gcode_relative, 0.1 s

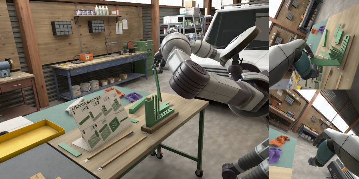R 686 -658 425, 39 -31 -87, 70 -52 49, 57, tips 22 19 153, 29 96 155, 6 97 155. L 607 110 426, 29 24 -93, -62 79 1, 18, tips 25 -31 134, 26 -83 136, 9 -56 78. Base. Camera 282 1307 708, 35 -89 -30, -93 -35 -6

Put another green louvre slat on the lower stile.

T2 G91 G1 X-3.2 Y-22.2 Z6.5 A0.5 B-0.8 C-1.7 S2.9
